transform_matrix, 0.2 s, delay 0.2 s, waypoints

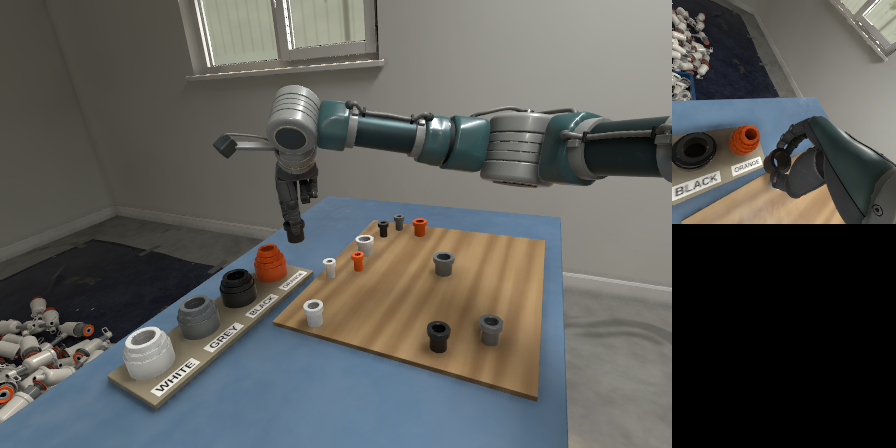R 615 -483 137, -1 0 -100, 42 -91 0, 32, tips 15 23 124, 24 70 126, 6 69 125, -10 43 56, -22 42 51. Base. Camera 376 124 406, 23 -89 -40, -97 -22 -9
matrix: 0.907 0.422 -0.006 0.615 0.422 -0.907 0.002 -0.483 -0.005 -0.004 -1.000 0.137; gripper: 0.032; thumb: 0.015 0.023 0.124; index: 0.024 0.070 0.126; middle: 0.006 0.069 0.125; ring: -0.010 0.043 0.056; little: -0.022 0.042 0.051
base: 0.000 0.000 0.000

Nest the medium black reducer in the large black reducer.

matrix: 0.906 0.424 0.004 0.694 0.424 -0.906 -0.005 -0.425 0.002 0.006 -1.000 0.127; gripper: 0.018; thumb: 0.016 0.034 0.122; index: 0.023 0.062 0.124; middle: 0.006 0.066 0.124
base: -0.001 0.000 0.000
